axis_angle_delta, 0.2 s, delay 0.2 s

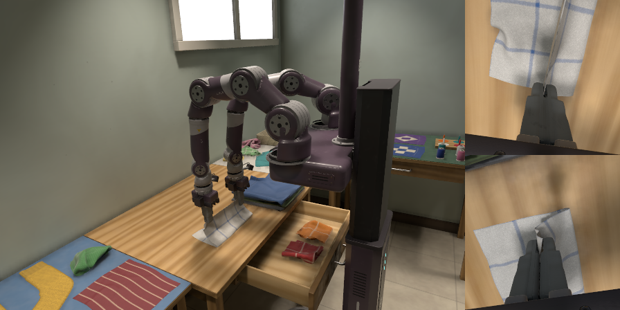R 384 -26 857, -1 -12 -99, -100 6 0, 5. L 402 175 875, 0 -7 -100, -100 7 -1, 2. Base. Camera -282 989 1485, 53 -78 -32, -84 -54 -7

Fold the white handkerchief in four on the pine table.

right position: 1.6 -0.1 -1.6; rotation: -0.67 -0.34 -0.66 2.3; gripper: 0.0
left position: 2.3 0.0 -1.9; rotation: -0.57 -0.48 -0.67 2.3; gripper: 0.4
